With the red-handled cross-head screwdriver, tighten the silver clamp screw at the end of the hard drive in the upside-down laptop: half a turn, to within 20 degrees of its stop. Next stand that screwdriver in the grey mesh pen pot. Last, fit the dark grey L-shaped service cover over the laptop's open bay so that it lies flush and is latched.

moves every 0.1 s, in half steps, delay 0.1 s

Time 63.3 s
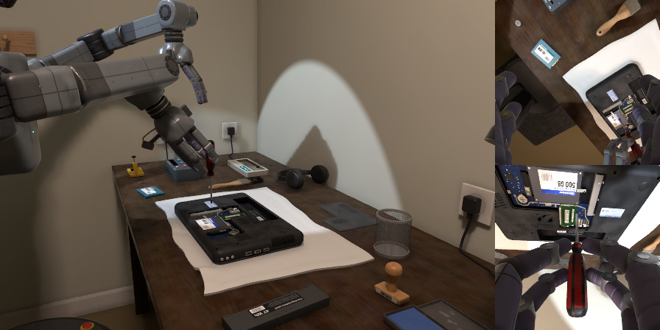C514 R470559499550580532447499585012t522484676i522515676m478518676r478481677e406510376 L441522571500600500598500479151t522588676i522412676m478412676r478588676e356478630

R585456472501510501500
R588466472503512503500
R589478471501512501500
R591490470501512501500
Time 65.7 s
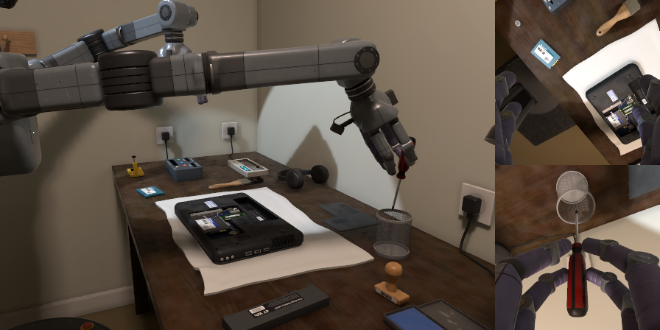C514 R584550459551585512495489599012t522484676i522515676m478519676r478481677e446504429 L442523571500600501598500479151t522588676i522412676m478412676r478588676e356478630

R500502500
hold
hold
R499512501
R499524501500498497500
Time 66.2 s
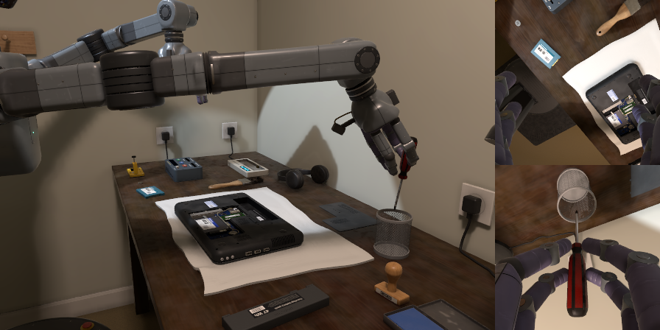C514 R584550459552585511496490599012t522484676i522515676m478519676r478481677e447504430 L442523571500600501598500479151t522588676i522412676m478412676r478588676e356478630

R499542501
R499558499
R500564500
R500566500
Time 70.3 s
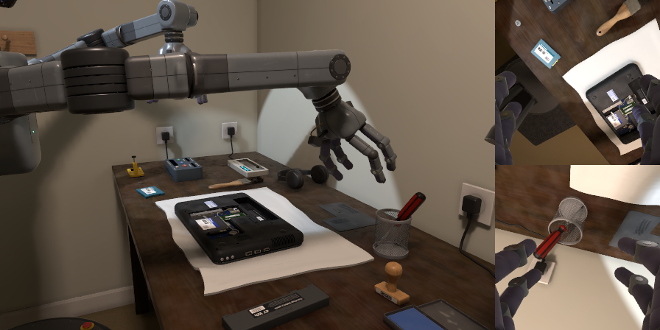C514 R567556467550585513442522579103t522439676i522561676m478561676r478439676e439504410 L442523571500600500598500479151t522588676i522412676m478412676r478588676e356478630

R497504535471448494500
R497504532471448494500
R497506532472446496500
R498510534472446496500
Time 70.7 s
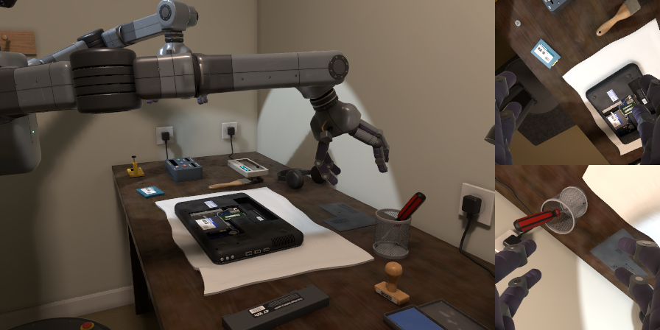C514 R566557474548587513418539542103t522439676i522561676m478561676r478439676e441504414 L442523571500600501598500479151t522588676i522412676m478412676r478588676e356478630

R498516534471446494500
R498518534472446493500
R499518535473446494500
R499518535473446494500e507494526
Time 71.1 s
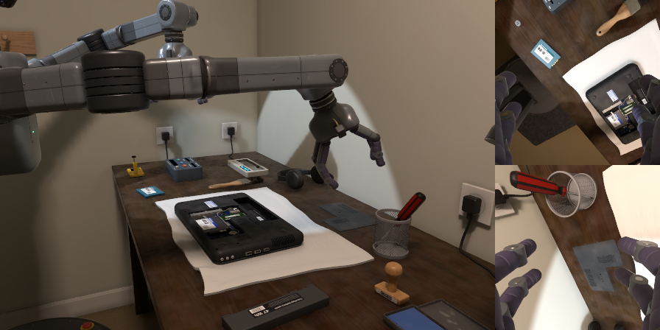C514 R566560481546588514412547496103t522439676i522561676m478561676r478439676e443505419 L442523571500600501598500479151t522588676i522412676m478412676r478588676e356478630

R499518535473446494500
R501518534472444493500
R501522534475444493500
R502526533475446493500
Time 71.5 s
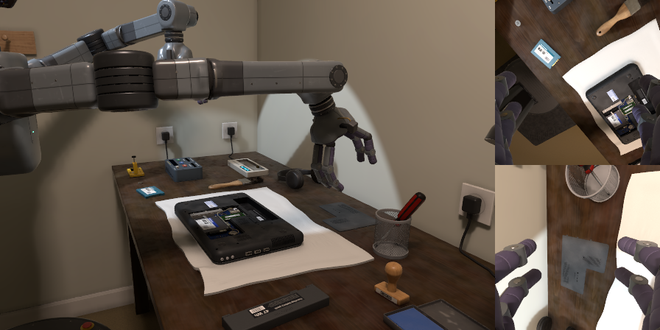C514 R566563488544589514422545456103t522439676i522561676m478561676r478439676e445505426 L442523571500600501598500479151t522588676i522412676m478412676r478588676e356478630

R505528530475446493500
R505528530475444493500
R505528530475444493500
R505530530476444492500
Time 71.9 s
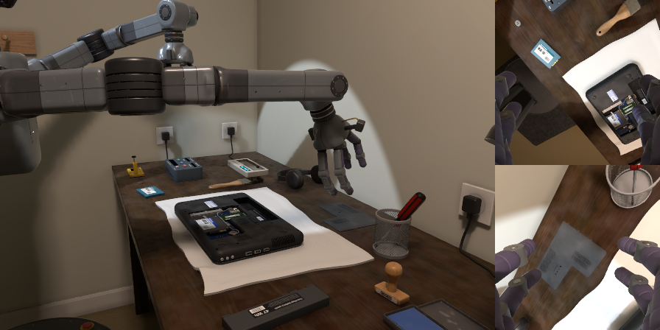C514 R567569496541590515456534417103t522439676i522561676m478561676r478439676e447508433 L442523571500600501598500479151t522588676i522412676m478412676r478588676e356478630

R507532529476444492500
R508540527475444493500
R513546529476444492500
R514554528478446493500
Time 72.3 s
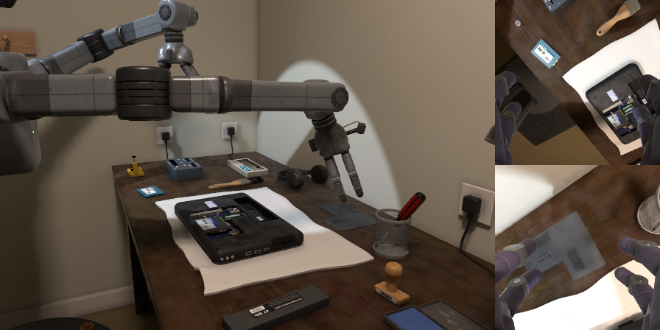C514 R568575502540590516492521402103t522439676i522561676m478561676r478439676e449512442 L442523570500600501598500479151t522588676i522412676m478412676r478588676e356478630

R516556524479450492500
R513546518483460493500
R509530510489474497500
R503512506
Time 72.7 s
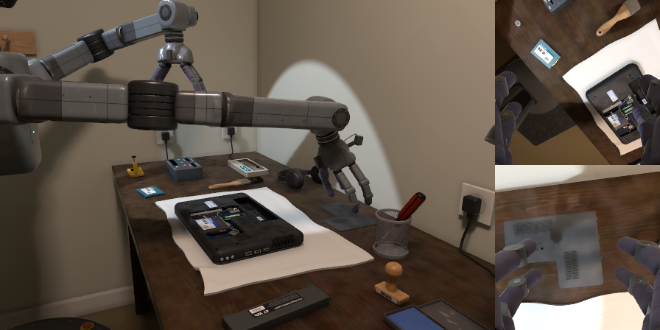C514 R571587508537591516534503406103t522439676i522561676m478561676r478439676e449519455 L442523571500600501598500479151t522588676i522412676m478412676r478588676e356478630

R500504503499498499500
hold
hold
R501514499
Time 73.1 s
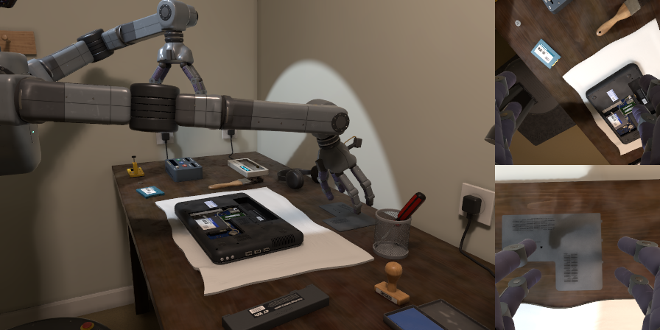C514 R571589509537591516539500408103t522439676i522561676m478561676r478439676e449520458 L442523570500600501598500479151t522588676i522412676m478412676r478588676e356478630

R501528499
R500542500
R500546500
R500540500
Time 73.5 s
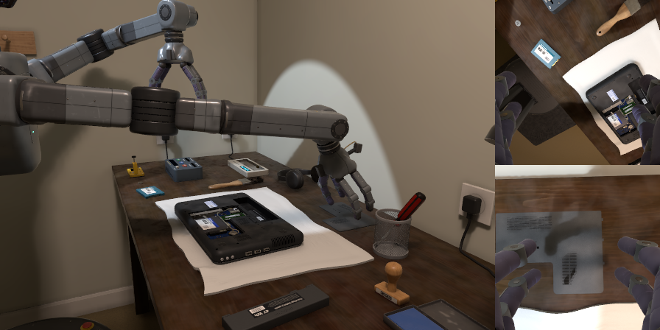C514 R572593508537591516539500408103t522439676i522561676m478561676r478439676e449523460 L442523571500600500598500479151t522588676i522412676m478412676r478588676e356478630

R501530499
R500520500
R500514500
hold
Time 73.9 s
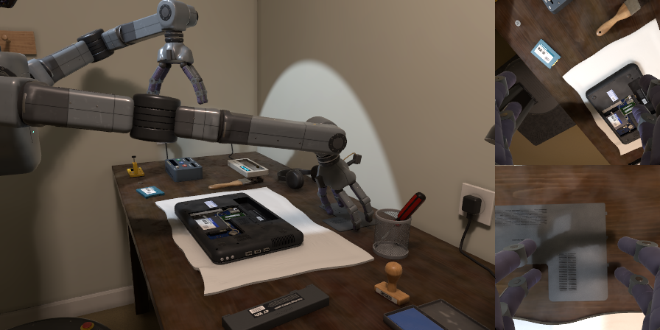C514 R572601508537591516539500408103t522439676i522561676m478561676r478439676e448526463 L442523571500600500598500479151t522588676i522412676m478412676r478588676e356478630

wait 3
R500506500
hold
R500508500
hold
R501510499r500500499
hold
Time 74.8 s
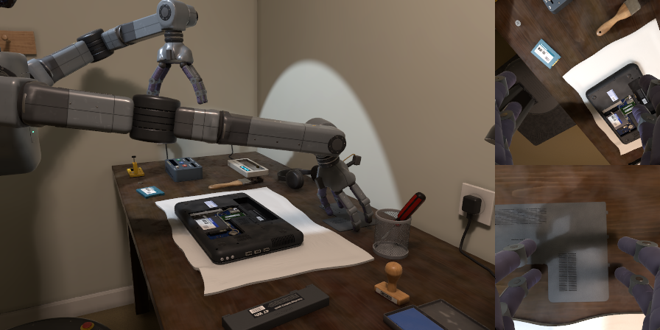C514 R572601508537591516539500408103t522439676i522561676m478561676r478439676e448527463 L441523571500600500598500479151t522588676i522412676m478412676r478588676e356478630

R500510500
hold
hold
Rt500504500i500496500m500495500r500506501
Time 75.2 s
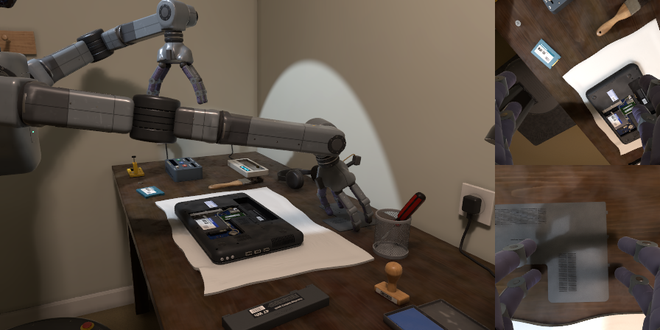C514 R572601508538591515539500408103t522439676i522561676m478561676r478439675e448527463 L441523571500600500598500479151t522588676i522412676m478412676r478588676e356478630

Rt500512500i500488500m500488500r500514501
hold
R501510499t500508500i500488500m500487501r500513501
Rt500504500i500488500m500488500r500512500
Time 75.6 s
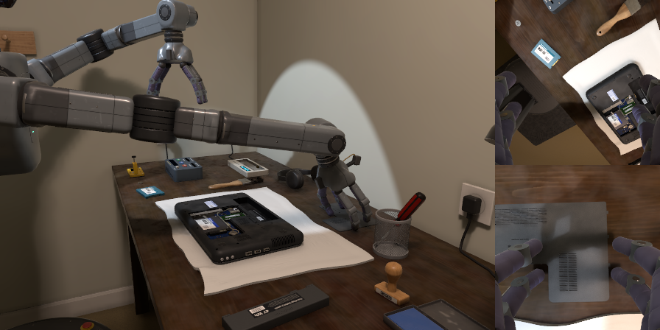C514 R571601508537591516539500408084t522449676i522552676m478554676r478446676e448527463 L441523571500600500598500479151t522588676i522412676m478412676r478588676e356478630

Rt500504500i500488500m500488500r500512500
Rt500511500i500495500m500488500r500512500
Rt500510500i500495500m500495500r500505500
Rt500505500m500499500r500501500
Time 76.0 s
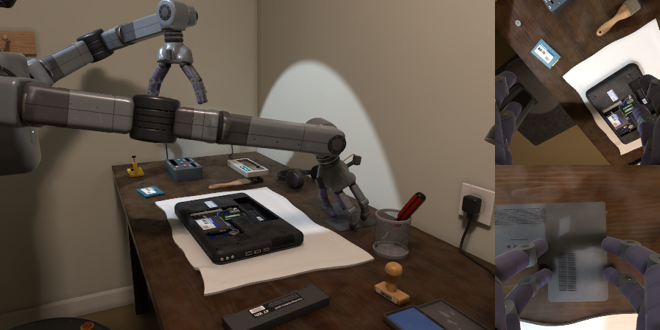C514 R572601508537591516538500408065t522456676i522540676m478544676r478455676e448527464 L441522571500600500598500479151t522588676i522412676m478412676r478588676e356478630

Rt500502499i500495499m500495499r500505499
Rt500510497i500483496m500482497r500519497
Rt500519495i500472492m500469493r500532493
Rt500521494i500471490m500463490r500538490
